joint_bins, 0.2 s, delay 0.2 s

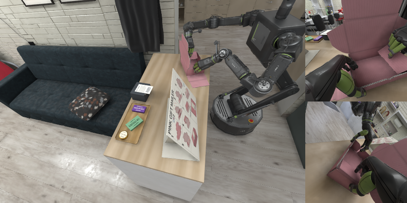R joints 79 29 -67 68 109 -75 -67, 569 -85 64, 14 12 -98, -14 98 10, 24, tips 14 18 124, 15 70 125, 6 43 72, -10 40 64, -21 40 58. L joints 60 44 -59 118 45 -71 86, 514 88 57, 10 -51 -85, -98 -18 -1, 66, tips 15 1 124, 21 -79 125, 8 -79 125, -17 -87 122, -28 -77 109. Torso joints 364. Base. Camera 768 1011 761, 12 -65 -75, -99 -2 -13

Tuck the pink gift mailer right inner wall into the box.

138 122 112 132 113 126 145 8 128 130 127 128 126 128 128 128 126 128 129 127 128 128 128 131 129 124 128 129 130 130 174 128 128 128 128 128 128 128 128 128 128 128 128 128 128 128 127 128 128 128
